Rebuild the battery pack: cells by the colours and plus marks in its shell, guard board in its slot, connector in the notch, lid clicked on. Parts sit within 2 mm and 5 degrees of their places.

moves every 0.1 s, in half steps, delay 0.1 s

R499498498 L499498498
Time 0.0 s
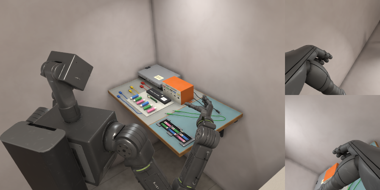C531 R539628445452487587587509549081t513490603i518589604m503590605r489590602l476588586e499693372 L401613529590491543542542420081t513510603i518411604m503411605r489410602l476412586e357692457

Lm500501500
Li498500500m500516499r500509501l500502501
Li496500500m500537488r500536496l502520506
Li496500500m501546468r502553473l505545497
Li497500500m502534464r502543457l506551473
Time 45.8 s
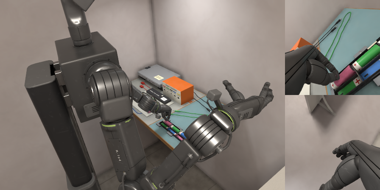C531 R555570373526487596596509475081t513490603i518589604m503590605r489590602l476588586e476634348 L509685489507599512416512447000t512466604i514457605m506463559r491466552l482467547e436622525

L498526501r500499499
L498522501t501493498i501509497
L499524503499500503500t502491497i502511496
Lm500500499r500500499
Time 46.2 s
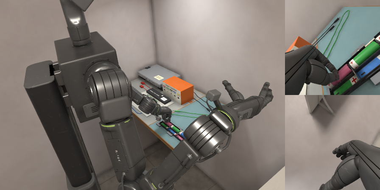C531 R555570372526487596596509475081t513490603i518589604m503590605r489590602l476588586e476634348 L509688489507599512416513447000t511466604i514457605m505463558r492465551l482466546e436623524

Ll501500499
hold
hold
hold
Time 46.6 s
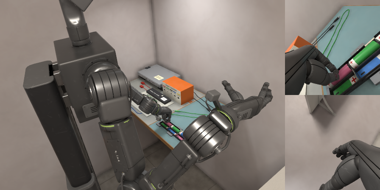C531 R555570372526487596596509475081t513490603i518589604m503590605r489590602l476588586e476634348 L509688489507599512416512447000t512466604i515457606m505463557r492465550l482466546e437623524

L498506505e503496505
L496492509500500500500e501492511
L494480514496492497500t501497499i499506498m500500501r500500501l500500501
L489470519491482496500t501507500i498492500m500500504r500500502l500501502
L483466520487470493500t501514500i498483500m500500505l501502503e467502501
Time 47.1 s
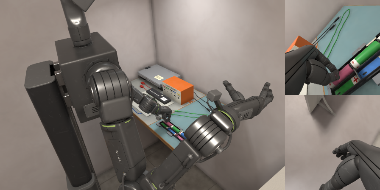C531 R556570373526487596596509475081t513490603i518589604m503590605r489590602l476588586e476635348 L509687490506599512417512446000t512466604i515458605m505463557r492465551l482466546e437622525

L478468522484462490500t500514500i498483500r500500502l500501503e433528473
L478472527483458488500e409546447
L476478532484456486500t500504500r500500502e403550432
L474482538486456485500i500499500e415540433
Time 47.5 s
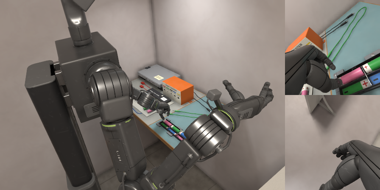C531 R555570373526487596596509475081t513490603i518589604m503590605r489590602l476588586e476635348 L507682493510599504429510430015t512480604i513441605m506463562r492465553l482468549e428625522

L472488539487456484500l500500501e428530438
L472490539487456484500r500501501e439522446
L471492537489456483500e448518450
L471492535488456481500e451518442
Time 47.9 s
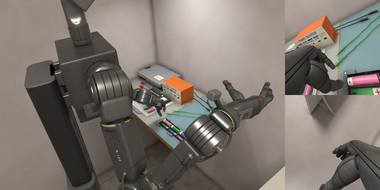C531 R555570373526487596596509475081t513490603i518589604m503590605r489590602l476588586e476634348 L503679499518598499450508414017t513481604i513440605m506463562r492466555l482468550e414631512

L472494534490456480500e452520430
L472498534492456479500e453522416
L472500534495456480500e460522406
L471502535495456480500e467520398
